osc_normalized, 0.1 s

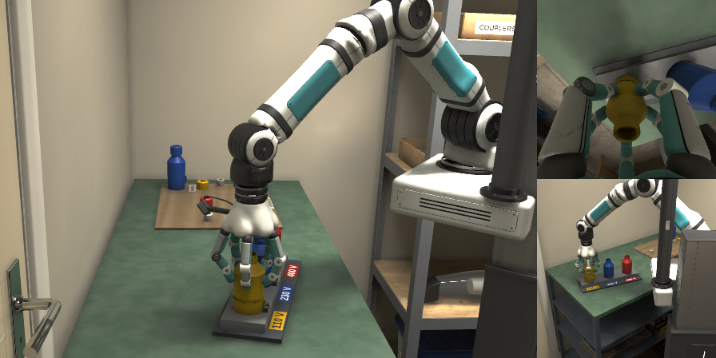R 306 545 102, 0 0 -100, -69 -72 1, 53, tips 0 -33 146, 32 -10 146, 20 28 146, -21 28 146, -33 -10 146. Base. Camera -265 1391 581, 51 -81 -27, -84 -55 4

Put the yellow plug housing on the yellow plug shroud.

[-0.002, -0.005, 0.001, -0.001, 0.001, -0.300, 0.52, 0.000, -0.013, 0.007, 0.019, -0.006, 0.013, 0.013, 0.013, 0.013, -0.013, 0.013, 0.013, -0.013, -0.006, 0.013, 0.000, 0.000, 0.000]
